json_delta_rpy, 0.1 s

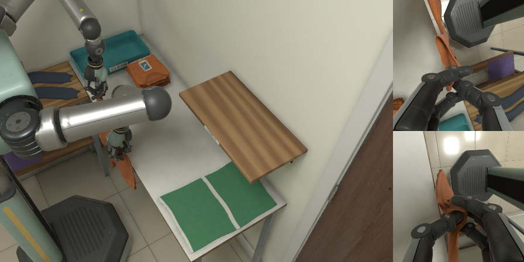R 331 -97 860, -20 0 -98, -98 0 20, 0, tips 0 -1 140, 23 -2 142, 0 15 148, -23 -2 141. L 359 158 966, -20 -2 -98, -91 38 18, 0, tips 0 -3 141, 23 11 140, 0 -16 150, -23 9 141. Base. Camera 120 -1015 2130, 33 53 -78, 85 -52 1

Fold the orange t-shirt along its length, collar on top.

{"right": {"position": {"x": 6.9, "y": 0.0, "z": -2.7}, "rotation": {"roll": 0.0, "pitch": -0.8, "yaw": 0.0}}, "left": {"position": {"x": 13.9, "y": 0.4, "z": -5.5}, "rotation": {"roll": 0.1, "pitch": -0.8, "yaw": 1.1}}}
